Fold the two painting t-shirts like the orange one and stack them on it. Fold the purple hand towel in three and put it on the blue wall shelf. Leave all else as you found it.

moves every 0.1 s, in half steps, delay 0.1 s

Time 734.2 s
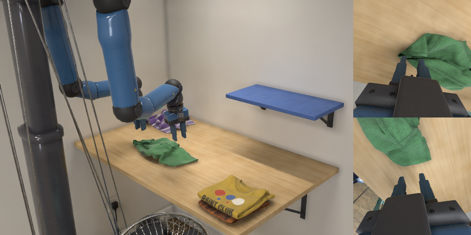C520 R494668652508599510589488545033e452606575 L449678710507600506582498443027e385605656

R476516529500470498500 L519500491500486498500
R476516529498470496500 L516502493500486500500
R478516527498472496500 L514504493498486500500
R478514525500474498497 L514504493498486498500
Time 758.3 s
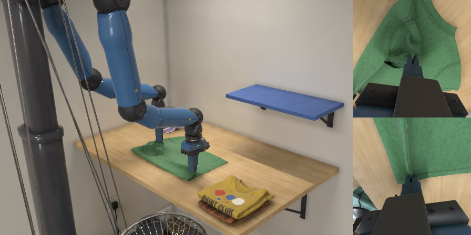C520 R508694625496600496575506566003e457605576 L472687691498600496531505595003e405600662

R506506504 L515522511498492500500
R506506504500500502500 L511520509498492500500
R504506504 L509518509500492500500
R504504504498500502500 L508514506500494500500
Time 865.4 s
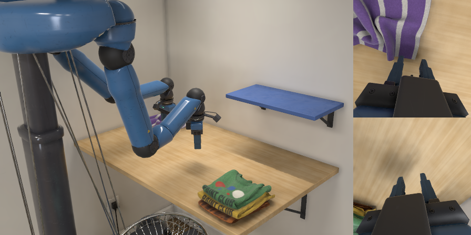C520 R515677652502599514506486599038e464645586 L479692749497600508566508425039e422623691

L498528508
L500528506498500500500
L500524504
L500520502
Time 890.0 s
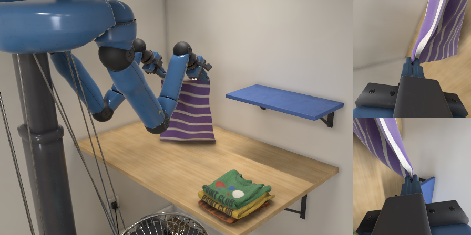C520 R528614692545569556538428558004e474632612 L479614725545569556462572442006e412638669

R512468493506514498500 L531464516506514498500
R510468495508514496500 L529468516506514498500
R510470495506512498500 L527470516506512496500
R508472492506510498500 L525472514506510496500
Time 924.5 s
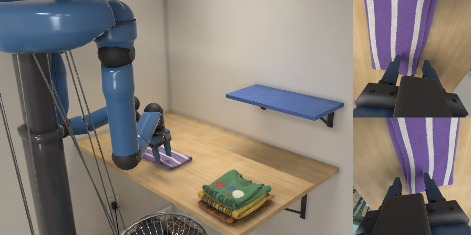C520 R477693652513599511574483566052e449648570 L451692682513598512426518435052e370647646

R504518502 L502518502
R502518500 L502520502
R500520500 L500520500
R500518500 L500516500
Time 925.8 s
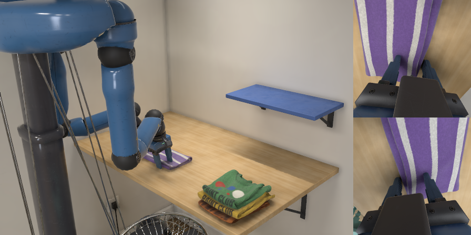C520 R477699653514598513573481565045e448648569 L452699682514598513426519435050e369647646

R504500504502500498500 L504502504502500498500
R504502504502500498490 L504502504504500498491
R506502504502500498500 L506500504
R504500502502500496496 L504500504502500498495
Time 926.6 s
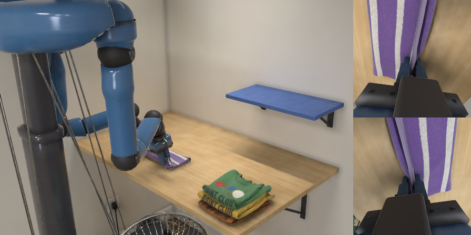C520 R479698654518597517572475564015e448648568 L453698684519597517428525436015e368647646

R504502504502500496492 L504502504502500498492
R504502502502500496495 L502502504504500496495
R502502502504500496495 L502502502504500496495
R502502500502500498495 L502502500502500498495
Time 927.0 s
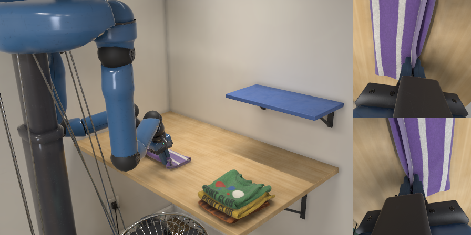C520 R480698655521596519572472564009e448648567 L454698684521596519428528436009e367647645

R502502500
hold
hold
R502494500502500498500 L500494502502500498500
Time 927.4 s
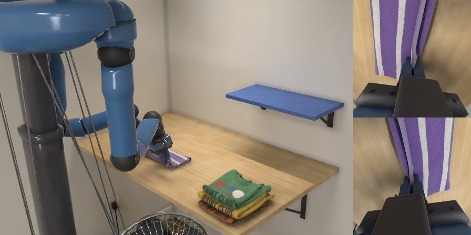C520 R480698655521596519572472564009e448648567 L454698684521596519428529436009e367647645

R502484502502500496500 L502486502502500496500
R504476502504500496500 L504478504504500496500
R504470504504500496500 L504470504504500496500
R506468504504500494500 L504466504504500494500
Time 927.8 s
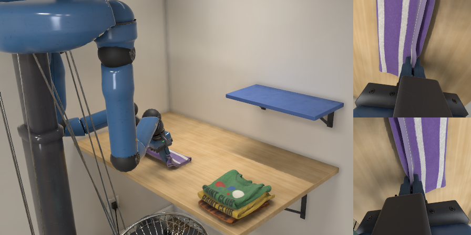C520 R480694655523595521571469563009e448648566 L455694685524595521429532437009e366647645

R508464506504500492500 L506464506506500494500
R508462506506500492500 L509462509506500492500
R509460509506500492500 L511460509506500492500
R513460509506500492500 L511460511508500492500
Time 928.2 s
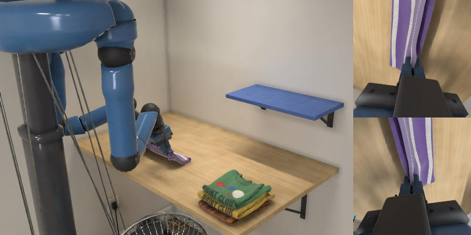C520 R482686657528593525569463562009e448648566 L456685686528593525431538438009e366647645

R515460511509500491500 L515460511509500491500
R517462513509500491500 L517462513507500490500
R517462515507500490500 L517462515506500492500
R519464515506500492500 L517464515508500492500
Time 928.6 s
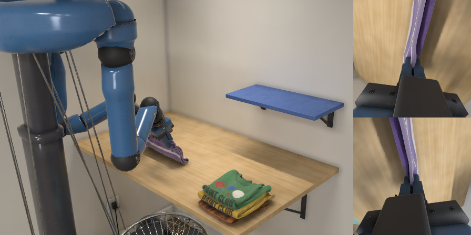C520 R486677660533589530567455560009e448648568 L460677689534590529433545441009e368647646

R519466515506500492500 L519466515508500492500
R519470515506500492500 L519470515506500492500
R517474513506500492500 L517474515506500492500
R513478511506500494500 L513478511506500494500
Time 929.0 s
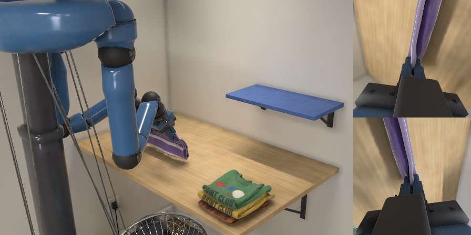C520 R490670663538586534564449558009e449648571 L464670692538586534435551443009e371648647

R511482509504500494500 L511482509504500496500
R508490506 L508490506
R502496502 L502496502502500498500
hold
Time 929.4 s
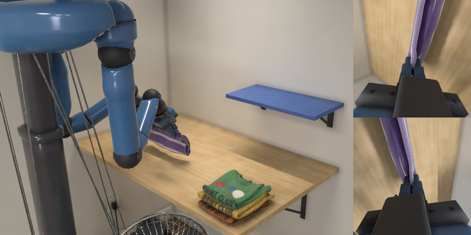C520 R491668665539585535563447557009e449648572 L466668694539585535436553444009e373648647

hold
hold
B500500493
B500500478
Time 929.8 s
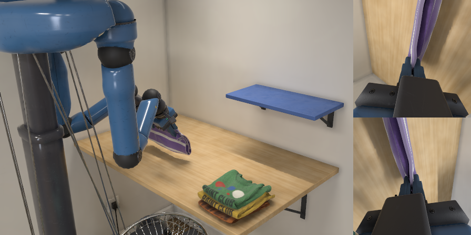C520 R492668664540585535564447556009e449648571 L466668693540585535436553444009e373648648

B500500461
B500500448
B500500439
B500500437
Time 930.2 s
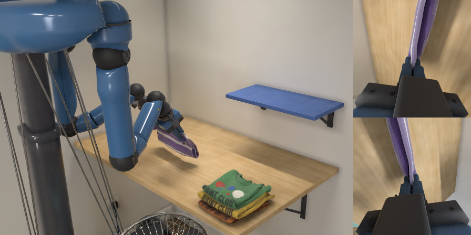C520 R501668649544585529571447546009e445648564 L480668682545585529429553454009e381648651

B500500441
B500500452
B500500466
B500500483
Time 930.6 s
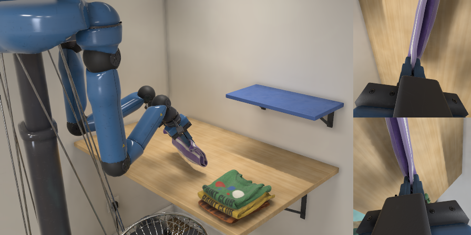C520 R508668633548585522577447535009e440648557 L492668669548585522423553465009e389648653

hold
R500500500500502500500
hold
hold
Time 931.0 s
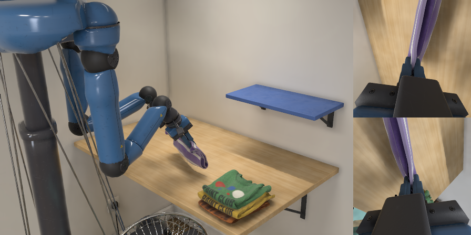C520 R508668632549585521577447535009e439648557 L492668668549585522423553466009e389648653

hold
hold
hold
R504490500 L502490500
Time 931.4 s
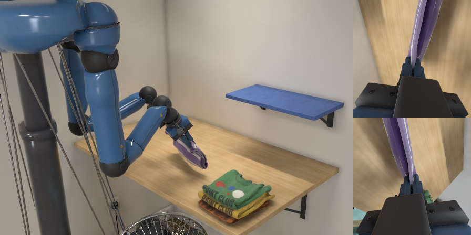C520 R508668632549585521577447535009e439648557 L492668668549585522423553466009e389648653

R506480498502500498500 L506480498502500498500
R510474499502500496500 L508476498502500496500
R512472497502500496500 L508474498502500496500
R512468499502500496500 L510470499502500496500
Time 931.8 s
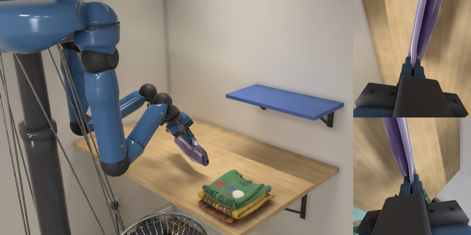C520 R510663632550584523576445535009e440648558 L494663668550583523424555466009e392648653

R514466499502500494500 L512468497502500496500
R516464497502500494500 L512466497504498496500
R516462497502500494500 L514462499504498494500
R518460499504500494500 L516462499502500494500
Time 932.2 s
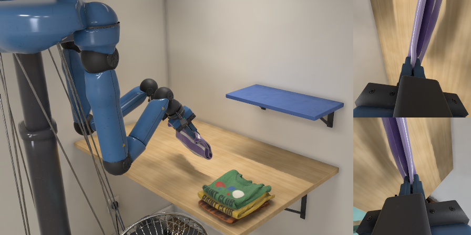C520 R513655632553581524574442534009e442647561 L497656667553581525426558466009e396648653

R520458497504498494500 L516460497502500494500
R520458497502498494500 L518458497504498494500
R522456497502498494500 L520456497504498494500
R524454497504500492500 L520456497504498494500
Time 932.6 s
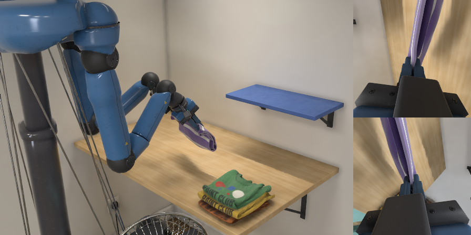C520 R518646631555579527571438534009e445647564 L501647666555579527429561466009e403647652

R526452498504498492500 L520454497504498492500
R528452498504498492500 L522454497504498492500
R528450498504498492500 L524452497502498492500
R530450498502498492500 L524452497502498492500
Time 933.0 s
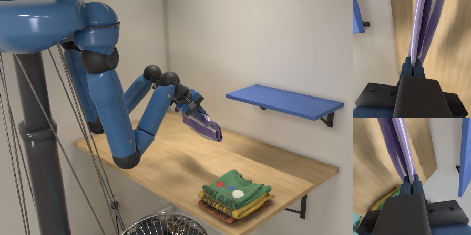C520 R524636631559575530567434533009e450646569 L506637666559575529432566467009e412646652

R532450498502498492500 L526452498504498492500
R532450498505498490500 L528450496504496492500
R532448496505498490500 L528448496504496492500
R534444496503498490500 L528446496504496492500
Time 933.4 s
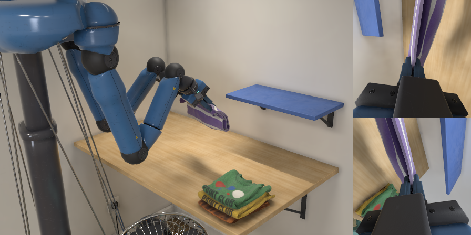C520 R530626631562571533563430533009e455644573 L511627665561572532436569467009e419644651

R538440496503496490500 L530444496505496490500
R540438496505496490500 L532442496505496490500
R540438496505496490500 L534440496505496490500
R542440495503498490500 L536440496505496490500
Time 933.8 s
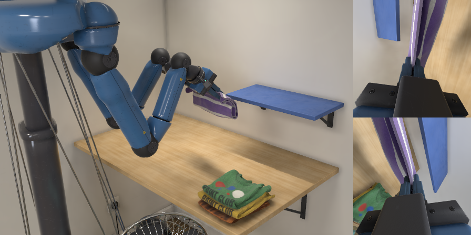C520 R539612630565566537557425533009e467639579 L519613664565567536442575467009e434639648

R544442497503498490500 L536440494503496490500
R546446497505496490500 L538444496503496490500
R546452497505496490500 L538448496505496490500
R548458499503496490500 L540454496505496490500
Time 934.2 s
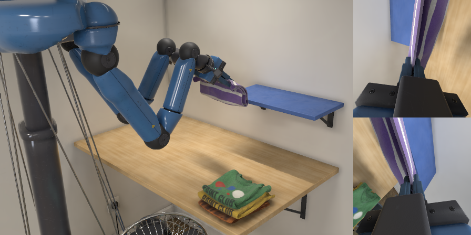C520 R549600630568561540552421532009e477634583 L527601663568562540448579468009e445632645

R550464501503496490500 L542462499505496490500
R550474501505496490500 L542472501505496490500
R550484503502498492500 L544478501503496490500
R554490503500498492500 L546484501502494492500
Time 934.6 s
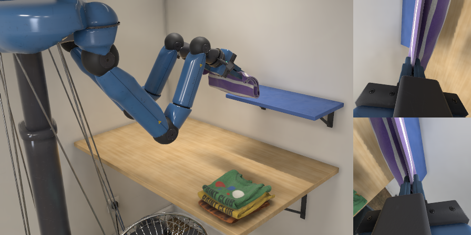C520 R560594630570556543546417532009e484629583 L537594662571556543453583468009e451627644

R556492505500496494500 L550490503502494494500
R560492508502496494500 L554492505500496494500
R562494510500496494500 L556492507500496494500
R561496512500496494500 L558494509500496494500
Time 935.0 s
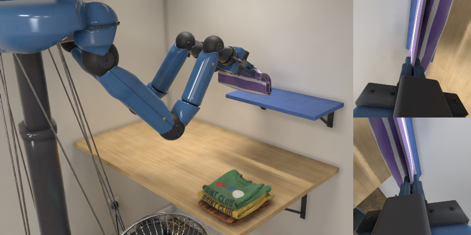C520 R573592632571554546542416533009e490625583 L549592663571554546457584467009e457622644

R561496514500496494500 L558496509500496494500
R559496516500496494500 L555496511500496494500
R555496517500496494500 L553496513500496494500
R551498519500496494500 L549496517498496494500
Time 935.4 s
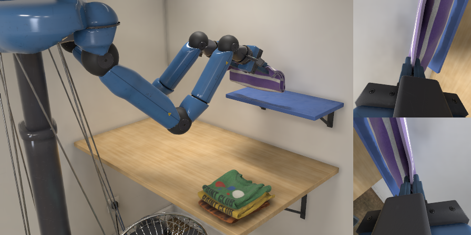C520 R586591635571551548539414534009e496620583 L561591666571551548461586466009e462617644

R547500521 L545498519498496494500
R543500521500498496500 L541500519
R541500523 L539502520
R539502522500498498500 L537504520500498498500
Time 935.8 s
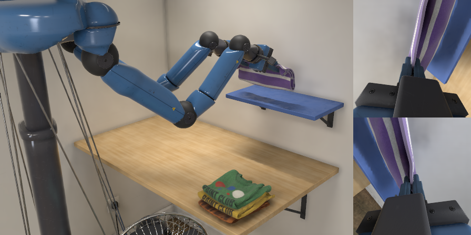C520 R596592640571550549537414535009e500615585 L571591670571550549463586465008e467611646

R537504520 L535506520
R535506520498498498500 L533506520
R531506520 L531506518498500498500
R529506520 L529506520498498498500
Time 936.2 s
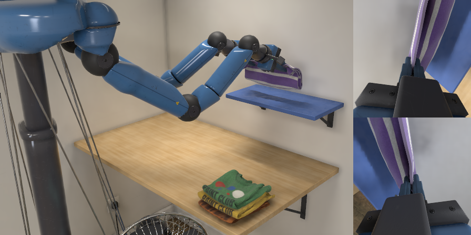C520 R603593644571550550536414536008e503611586 L578592674571550550464586465008e469608648

R527506518500498498500 L527508520
R525504518 L523506517
R523504515 L521506515
R519504515 L519504515498498498500
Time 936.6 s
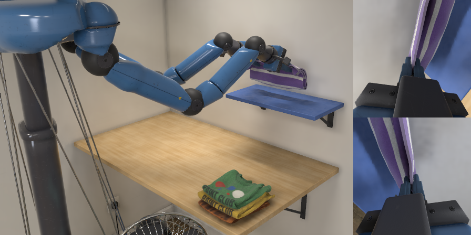C520 R610594649571550550535414536008e507605588 L584594678570550550464586464008e473603650

R515504513498498498500 L515504513
R508502508
R502498502 L500500502500500498500
hold
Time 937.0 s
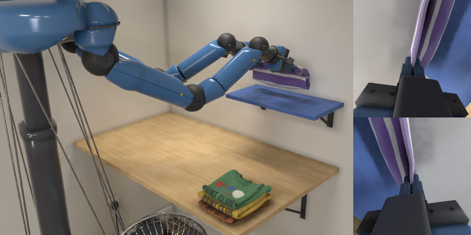C520 R612595651570550550535414537008e508603589 L587595680570550550465586463008e473602651

hold
hold
hold
L500498500
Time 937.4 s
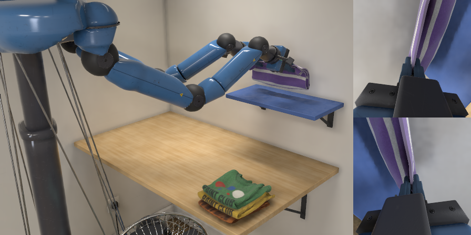C520 R612595651570550550535414537008e508603589 L586595680571550550465586463008e473602651

hold
L498496498
hold
L498498500500498498500
